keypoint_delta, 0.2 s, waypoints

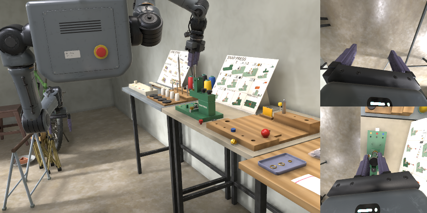R 156 200 1538, -16 97 20, 77 0 63, 26. L -583 508 1513, 0 100 0, -98 0 -19, 94. Base. Camera 1268, -2 26 96, 100 7 0

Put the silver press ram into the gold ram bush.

R500505500520500516480500484 L500500500 B500500500
